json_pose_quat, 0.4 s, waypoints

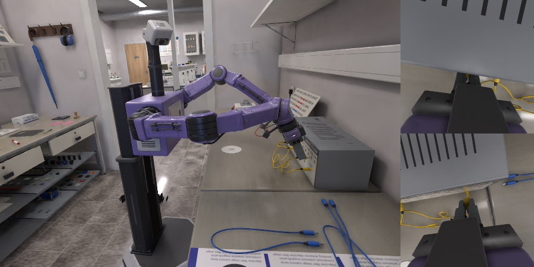R 675 -154 112, 42 1 -91, 4 -100 0, 11. L 684 151 62, 42 2 -91, 5 -100 -1, 11. Base. Camera 451 -1011 486, -19 93 -31, 98 18 -6
{"right": {"position": [0.675, -0.154, 0.112], "rotation": [0.003, -0.976, -0.019, -0.215], "gripper": 0.011}, "left": {"position": [0.684, 0.151, 0.062], "rotation": [0.008, -0.977, -0.022, -0.213], "gripper": 0.011}, "base": [0.000, 0.000, 0.000]}

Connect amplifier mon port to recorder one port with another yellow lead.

{"right": {"position": [0.684, -0.153, 0.113], "rotation": [0.003, -0.976, -0.019, -0.216], "gripper": 0.000}, "left": {"position": [0.683, 0.150, 0.063], "rotation": [0.007, -0.977, -0.021, -0.214], "gripper": 0.000}}
